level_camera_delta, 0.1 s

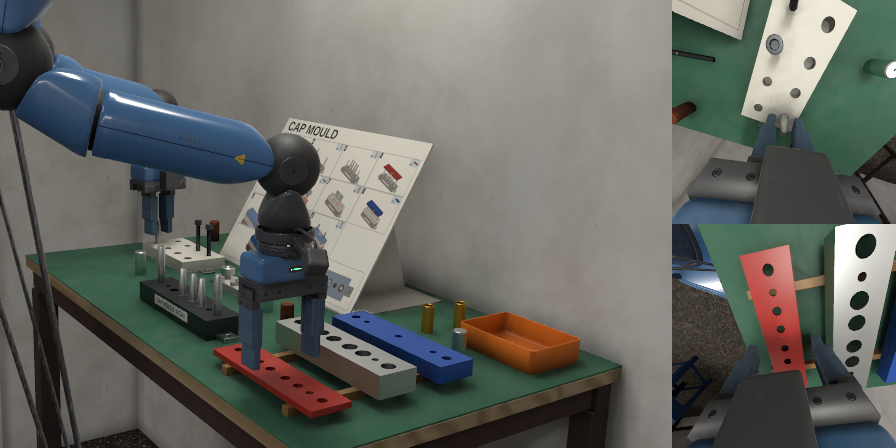R -50 365 976, 0 100 0, 81 0 59, 74. L -324 361 1602, 0 100 0, -67 0 -75, 24. Base. Camera 415, 1 21 98, 100 -4 0

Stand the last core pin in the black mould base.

R500500500 L500500500500500500476 B500500500
